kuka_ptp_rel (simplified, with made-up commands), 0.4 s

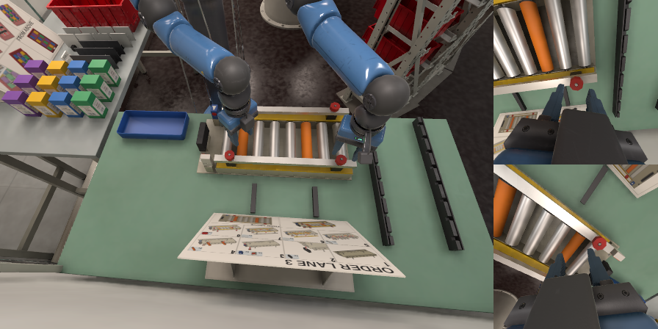R joints -33 37 61 0 -98 -3, 559 90 169, 0 0 -100, 58 -82 0, 45. L joints 15 44 47 0 -91 134, 654 373 162, -1 0 -100, 50 86 0, 45. Torso joints 827. Base. Camera 929 99 730, -44 -1 -90, 11 99 -6

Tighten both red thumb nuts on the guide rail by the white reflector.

R: PTP_REL {A1 2.15, A2 0.30, A3 1.36, A4 0.16, A5 -1.77, A6 -50.70}
L: PTP_REL {A1 -0.09, A2 0.36, A3 -2.25, A4 -0.17, A5 1.78, A6 0.76}
